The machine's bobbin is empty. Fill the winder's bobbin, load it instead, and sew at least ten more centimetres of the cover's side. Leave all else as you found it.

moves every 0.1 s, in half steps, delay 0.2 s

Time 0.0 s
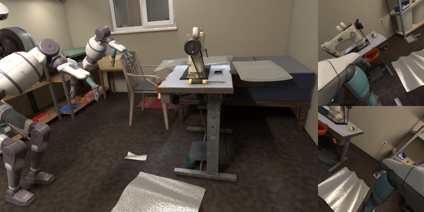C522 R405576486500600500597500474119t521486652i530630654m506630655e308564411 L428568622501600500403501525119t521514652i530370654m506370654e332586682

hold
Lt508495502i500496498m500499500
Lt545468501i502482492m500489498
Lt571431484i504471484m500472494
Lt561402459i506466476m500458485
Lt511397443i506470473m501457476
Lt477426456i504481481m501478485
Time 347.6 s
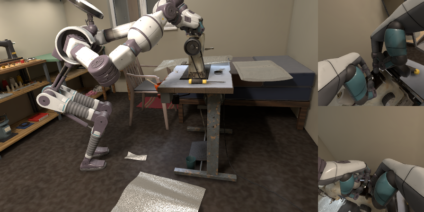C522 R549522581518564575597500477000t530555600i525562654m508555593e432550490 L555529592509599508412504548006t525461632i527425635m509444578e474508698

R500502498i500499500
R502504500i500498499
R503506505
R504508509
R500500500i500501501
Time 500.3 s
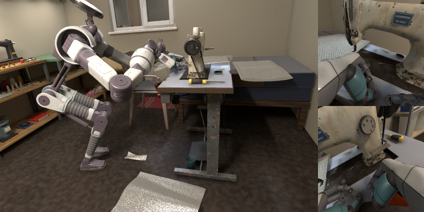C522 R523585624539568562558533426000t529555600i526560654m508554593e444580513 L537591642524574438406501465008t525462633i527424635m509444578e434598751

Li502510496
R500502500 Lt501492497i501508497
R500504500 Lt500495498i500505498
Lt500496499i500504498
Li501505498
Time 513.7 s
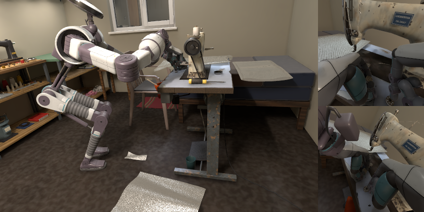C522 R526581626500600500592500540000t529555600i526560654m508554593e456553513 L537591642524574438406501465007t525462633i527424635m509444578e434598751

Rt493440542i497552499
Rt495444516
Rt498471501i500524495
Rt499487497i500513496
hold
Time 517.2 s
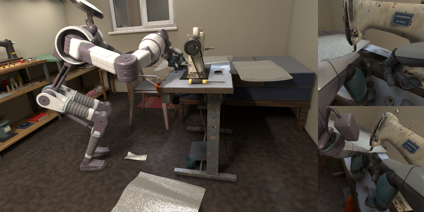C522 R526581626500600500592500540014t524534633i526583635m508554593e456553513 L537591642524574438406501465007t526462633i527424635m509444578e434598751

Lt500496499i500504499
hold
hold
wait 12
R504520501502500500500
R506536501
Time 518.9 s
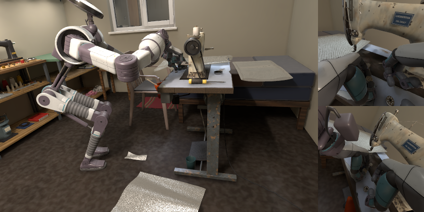C522 R526581626500600500592500540014t524534633i526583635m508554593e456553513 L537591642524574438406501465008t526463634i526424635m509444578e434598751

R504542501
R502528500500498500500e497506497 Lt500495498i501505498
R500516500 Li501506497
Lt500494498i501507497
Lt500492497
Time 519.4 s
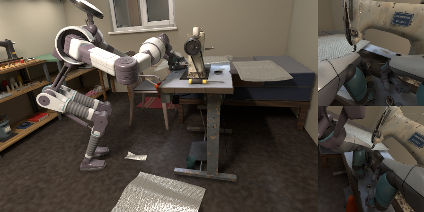C522 R527589626500600500591500541014t524534633i526583635m508554593e455556512 L537591642524574438406501465008t526463633i526424635m509444578e434598751

Lt500495498i501505498
hold
R500502500 Lt500496499
R500506500
R500512500
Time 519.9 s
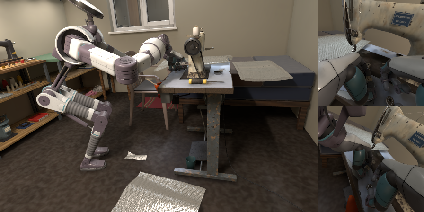C522 R527589626500600500591500541014t524534633i526583635m508554593e454556512 L537591642524574438406501465008t525463633i527424635m509444578e434598751

R500514500 Lt500495498
R500514500
R500512500500502500500 Lt500494498
R500512500
R500512500 Li501506498
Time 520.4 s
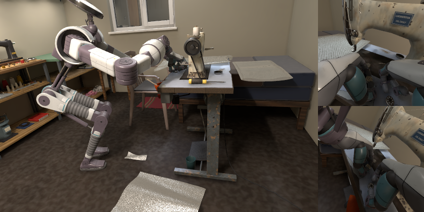C522 R527592626500600500591500540014t524534633i526583635m508554593e454558512 L537591642524574438406501465008t525463633i527424635m509444578e434598751

R500500500 L500500500t500495498i501505498
hold
Ri500501501
Lt500495499
Ri500500501
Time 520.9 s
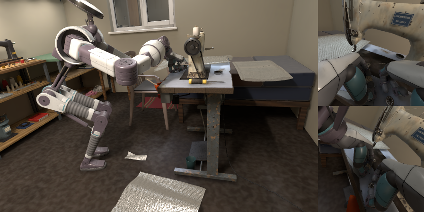C522 R527592626500600500592500540014t524534633i526583635m508554593e454558512 L537591642524574438406501465008t525463633i527424635m509444578e434598751

hold
hold
R500496500
R500492498
R500490498500498500500
hold
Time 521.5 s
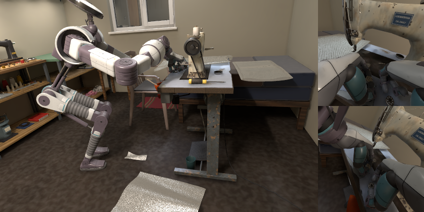C522 R527591626500600500592500540014t524534633i526583636m508554593e454558512 L537591642524574438406501465008t525463634i527424635m509444578e434598751

hold
hold
Rt500503500i500496499
Rt500505500i501494499
Ri501495500
Ri501495500
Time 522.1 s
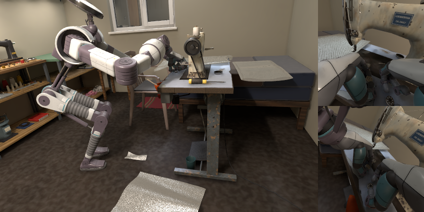C522 R527590626500600500591500541010t524537633i526579635m508554593e454557512 L537591642524574438406501465008t525463634i527424635m509444578e434598751

Ri500495500
Rt500501500i500495500
Rt499503500i500495500
Rt500499500i500499500
Rt500502498i500498498m500500499
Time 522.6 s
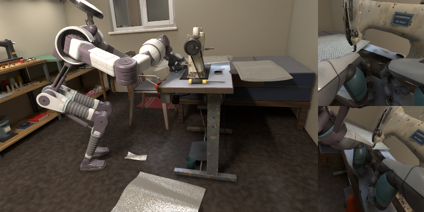C522 R527590626500600500591500541004t524539633i527573636m508554593e454557512 L537591642524574438406501465008t525463634i527424635m509444578e434598751

Rt501506497i501495497m500499496
Rt501508496i501493496
Rt501508497m500500496
Rt501509497i502492497m500500496
Rm500500496
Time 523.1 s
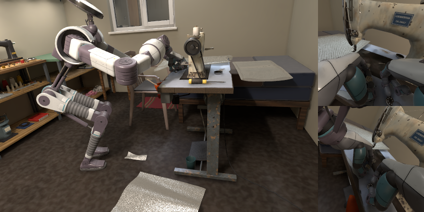C522 R527590626500600500591500541004t524539633i527573635m508554589e454557512 L537591642524574438406501465008t525463634i527424635m509444578e434598751

Ri501492496m500500496
Rm500500496
hold
Rm500500496
hold
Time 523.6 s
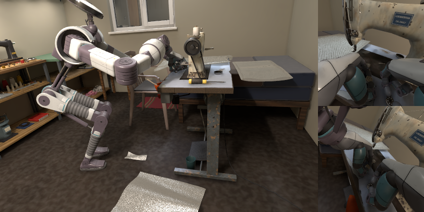C522 R527590626500600500591500541004t524539633i527573636m508554583e454557512 L537591642524574438406501465008t525463634i527424635m509444578e434598751

hold
Rm500502499
hold
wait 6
R495478503
R491458504
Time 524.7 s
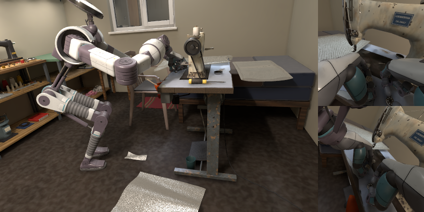C522 R527590626500600500591500541005t524539633i527573636m508556579e454557512 L537591642524574438406501465008t525463634i527424635m509444578e434598751

R493460504
R498484501 Lt501494498
Lt500495498i500504498
hold
hold
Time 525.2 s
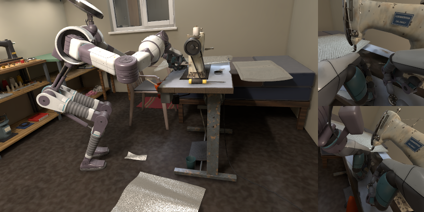C522 R525584627500600500591500541005t524539633i527573636m508556579e455555512 L537591642524574438406501465008t525463633i526424635m509444578e434598751

R497480487
R496456474
R493426461500502500500e488458472 Lt501495498i501505498
R488410456500504500500 Lt501494498i501506498
R486398454499504498500
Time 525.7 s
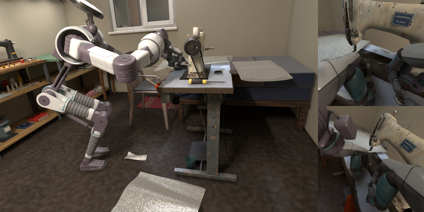C522 R524576622500600500591500541005t524539633i527573636m508556579e454551510 L537591642524574438406501465008t525463633i526424635m509444578e434598751

R485396459499504498500 Lt500495498i501505498
R486394464499508496500e495450486
R487394468499512496500e498448489
R494394466499518496500e501448494
R501398461501524496500e502450499
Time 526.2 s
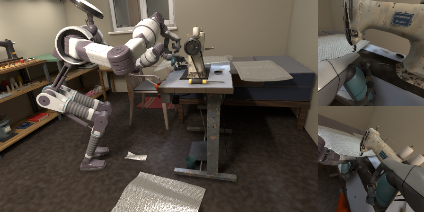C522 R521550612504600500594497535005t524539633i527573636m508556579e451539504 L537591642524574437406501465008t525463633i527424635m509444578e434598751

R514406450501530496500
R527416439500534498500
R544428428502536500500
R557440425501538502500
R571454428501536504500
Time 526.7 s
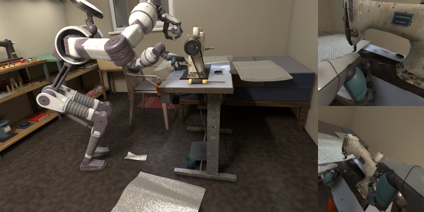C522 R525527598506600501599494509005t524539633i527573636m508556579e451528504 L537591642524574438406501465008t525463633i527424635m509444578e434598751

R582466439501534504500e520470521
R597486464499528506500
R601502491497522505500
R587516517497512503500
R563522527
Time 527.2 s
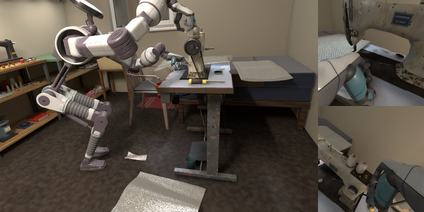C522 R545520586500600501598500483005t524539633i527573636m508556579e458523511 L537591641524574438406501465008t525462633i527424635m509444578e434598751

R532516520496500499500
Li501506498
R501502502499500498500 Lt501496499i501505498
hold
hold
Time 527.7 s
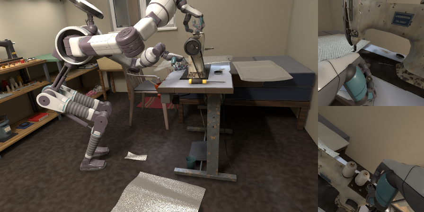C522 R554522590499600499598501481005t524539633i527573636m508556579e463523517 L537591642524574438406501465008t525463633i527424635m509444578e434598751

hold
R502504500
R502506500
R502508500
R500506500
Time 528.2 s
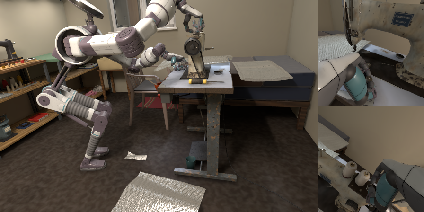C522 R554523590500600499598500481005t524539633i527573636m508556579e463524517 L537591642524574438406501465008t525463633i527424635m509444578e434598751

R500504500
hold
hold
R500504500
R500506500
hold
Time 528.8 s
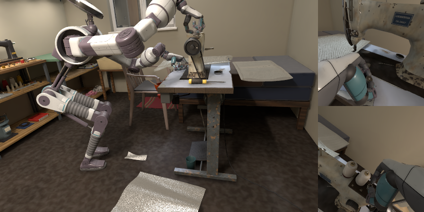C522 R554524590500600499598500481005t524539633i527573636m508556579e463524517 L537591642524574438406501465008t525463633i527424635m509444578e434598751

hold
R500504498
hold
hold
hold
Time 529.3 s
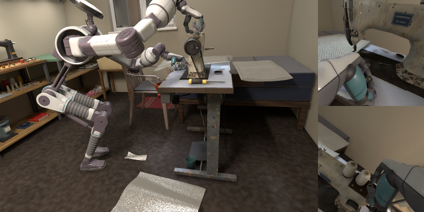C522 R554524590500600499598500481005t524539633i527573636m508556579e463524517 L537591642524574438406501465008t525463633i527424635m509444578e434598751

R500504498
R501504496
hold
hold
hold
R500502498
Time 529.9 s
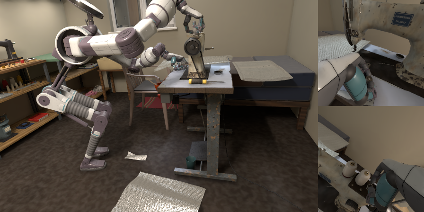C522 R554524590500600499598500481005t524539633i527573636m508556579e463524517 L537591642524574438406501465008t525463633i527424635m509444578e434598751

R501502496
hold
hold
hold
hold
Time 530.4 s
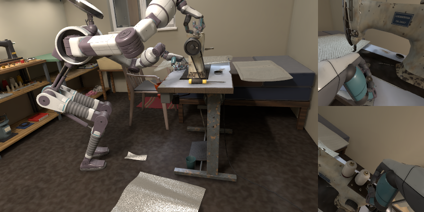C522 R554524589500600499598500481005t524539633i527573636m508556579e463524517 L537591642524574438406501465008t525463633i527424635m509444578e434598751

R500502498
hold
hold
hold
R500504500
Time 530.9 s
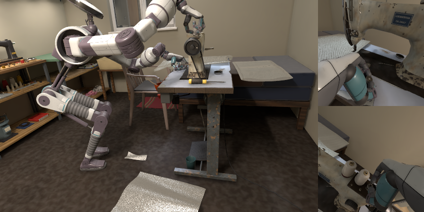C522 R554524589500600499598500481005t524539633i527573636m508556579e462524517 L537591642524574438406501465008t525463633i527424635m509444578e434598751

hold
hold
hold
R501504502
hold
hold
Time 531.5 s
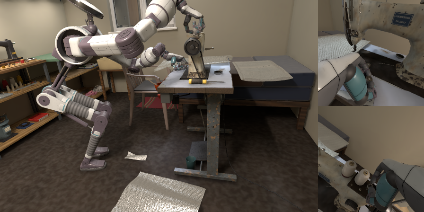C522 R554524589500600499598500481005t524539633i527573636m508556579e462524517 L537591642524574438406501465008t525463633i527424635m509444578e434598751

hold
hold
hold
R500502502
R502500500
Rt503509497
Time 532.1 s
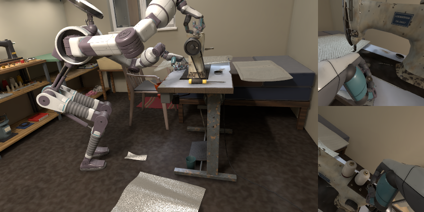C522 R554524589500600499598500481005t524539633i527573636m508556579e463524517 L537591642524574438406501465008t525463633i527424635m509444578e434598751

hold
R502502500
R502504500
R500504500
R498502500
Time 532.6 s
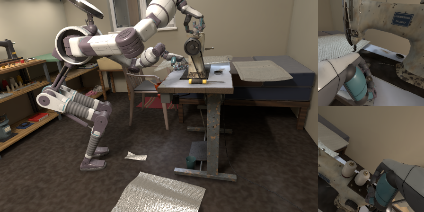C522 R554524589500600499598500481005t525539634i527573636m508556579e463524517 L537591642524574438406501465008t525463633i527424635m509444578e434598751

R500500498
hold
R502502500
hold
R500504500
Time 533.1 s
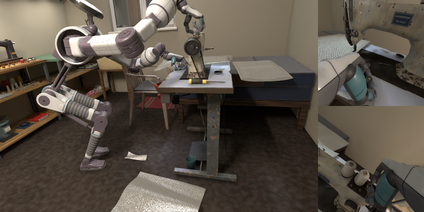C522 R554524589500600499598500481005t526539634i527573636m508556579e463524517 L537591642524574438406501465008t525463633i527424635m509444578e434598751

R498504500
R496502501
R496500501
R502500500t500509496i502491496
hold
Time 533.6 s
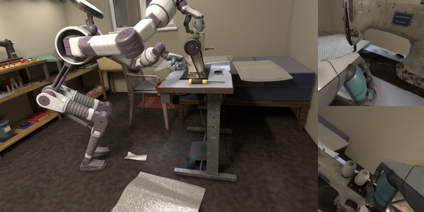C522 R554524589500600499598500481004t526540634i527573636m508556579e463524517 L537591642524574438406501465008t525463633i527424635m509444578e434598751

R504502499
R500504500
hold
hold
R498502501
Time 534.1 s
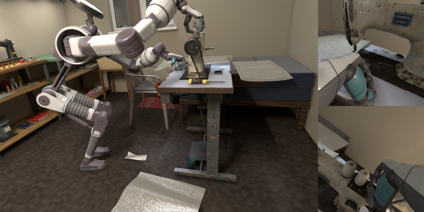C522 R554524589500600499598500481004t525540634i527573636m508556579e463524517 L537591642524574438406501465008t525463633i527424635m509444578e434598751

R497500503
hold
R501498502
R504498501
hold
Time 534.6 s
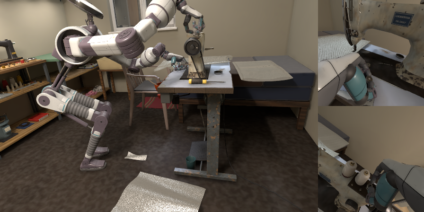C522 R554524589500600499598500481004t525540634i527573636m508556579e463524517 L537591642524574438406501465008t525463633i527424635m509444578e434598751

hold
R500502500
hold
R500504500
hold
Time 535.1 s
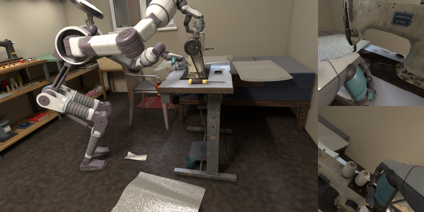C522 R554524589500600499598500481004t525540634i527573636m508556579e463524517 L537591642524574438406501465008t525463633i527424635m509444578e434598751

R500504500
hold
R502500499
R503500497
hold
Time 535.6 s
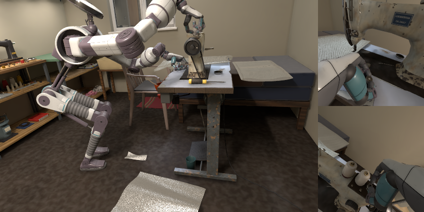C522 R554524589500600499598500481004t525540634i527573636m508556579e463524517 L537591642524574438406501465008t525463633i527424635m509444578e434598751

R499498498
R499496498
R500498498
hold
R500504500
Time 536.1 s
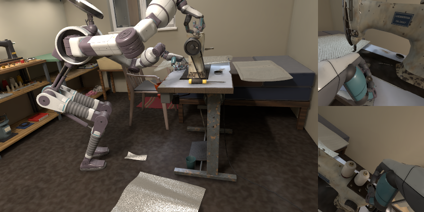C522 R554523589500600499598500481004t525540634i527573636m508556579e463524517 L537591642524574438406501465008t525463633i527424635m509444578e434598751

hold
hold
R500502500
hold
R500504500
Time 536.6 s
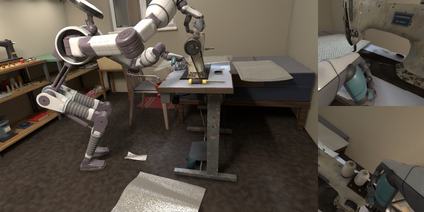C522 R554524589500600499598500481004t525540634i527573636m508556579e463524517 L537591642524574438406501465008t525463633i527424635m509444578e434598751

hold
R500502500
R500500498
R499500498
R496498499
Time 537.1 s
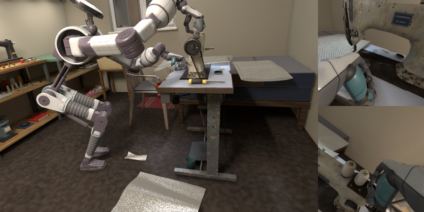C522 R554524589500600499598500481004t525540634i527573636m508556579e463524517 L537591642524574438406501465008t525463633i527424635m509444578e434598751

R496496501
R498498500
hold
hold
R500502500
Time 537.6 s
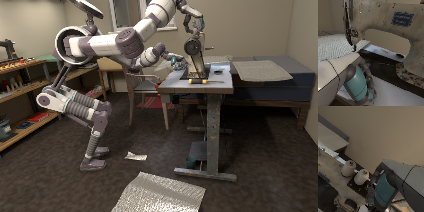C522 R554524588500600499598500481004t525540634i527573636m508556579e462524517 L537591642524574438406501465008t525463633i527424635m509444578e434598751

hold
R500504500
hold
R502504500
hold
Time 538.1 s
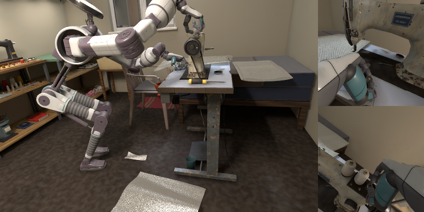C522 R554524588500600499598500481004t525540634i527573636m508556579e462525517 L537591642524574438406501465008t525463633i527424635m509444578e434598751

R500502500
R500500502
hold
hold
R500502500
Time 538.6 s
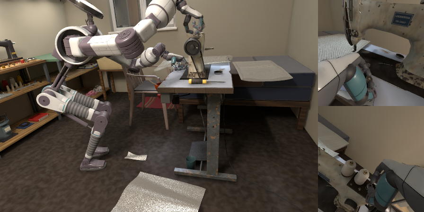C522 R554524589500600499598500481004t525540634i527573636m508556579e463525517 L537591642524574438406501465008t525463633i527424635m509444578e434598751

R500504500
hold
hold
R500502502
R499500504
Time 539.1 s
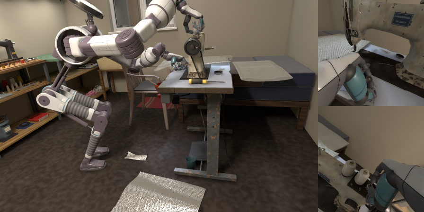C522 R554524589500600499598500481004t525540634i527573636m508556579e462525517 L537591642524574438406501465008t525463633i527424635m509444578e434598751

hold
R499498504
R500496502
R500498500
hold
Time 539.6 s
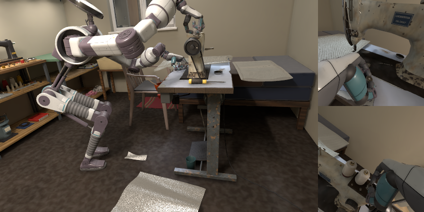C522 R554524589500600499598500481004t525540634i527573636m508556579e463525517 L537591642524574438406501465008t525463633i527424635m509444578e434598751

R500504498
hold
R500504500
hold
R501502502
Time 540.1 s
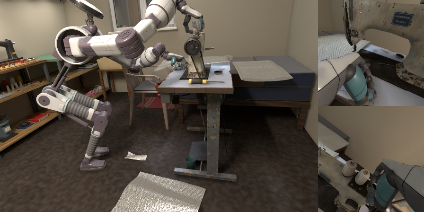C522 R554524589500600499598500481004t525540634i527573636m508556579e463525517 L537591642524574438406501465008t525463633i527424635m509444578e434598751

R503500505
hold
R501498502
R504496501
R502498500
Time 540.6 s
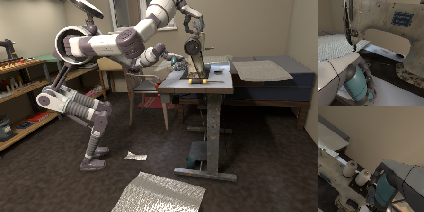C522 R554524590500600499598500481004t525540634i527573636m508556579e463525518 L537591642524574438406501465008t525463633i527424635m509444578e434598751

hold
R498502500
R500502498
R500504500
R500504500 Lt499496499
